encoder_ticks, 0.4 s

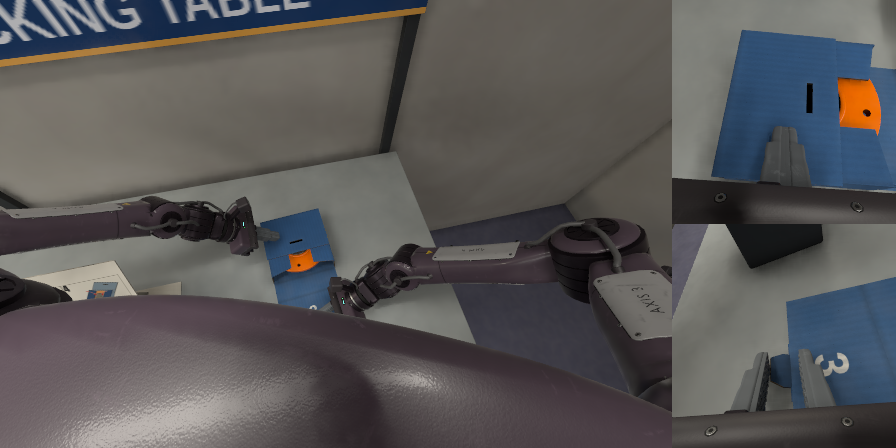R joints 58 15 -125 80 -20 23 -138, 225 79 21, -49 61 -62, 86 47 -21, 26. L joints 38 70 -89 95 -14 12 -138, 413 242 65, 32 -59 -74, -88 -47 -1, 0. Torso joints 898. Base. Head 12 62. Camera 114 13 772, 46 9 -88, 20 -98 0
2712,2221,628,2960,1816,2315,477,26,2485,2845,1040,3134,1894,2179,483,0,898,0,0,2048,2179,2753

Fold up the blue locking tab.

2721,2225,634,2970,1823,2300,473,26,2485,2837,1038,3126,1892,2179,482,0,897,0,0,2048,2179,2753
